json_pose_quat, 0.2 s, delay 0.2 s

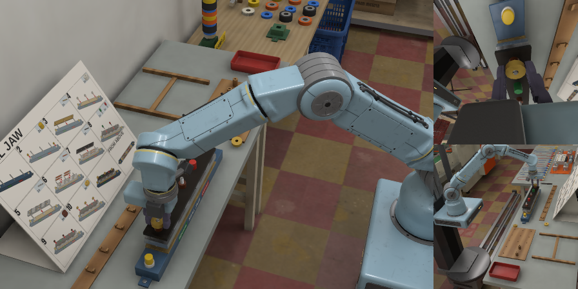R 603 299 110, 0 0 -100, 100 2 0, 29. Base. Camera 238 988 1003, 25 -71 -66, -94 -33 0
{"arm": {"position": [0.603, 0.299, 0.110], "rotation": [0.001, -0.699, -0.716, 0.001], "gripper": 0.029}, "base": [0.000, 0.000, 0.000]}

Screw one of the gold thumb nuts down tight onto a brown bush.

{"arm": {"position": [0.609, 0.310, 0.110], "rotation": [0.002, -0.943, -0.332, 0.001], "gripper": 0.017}}
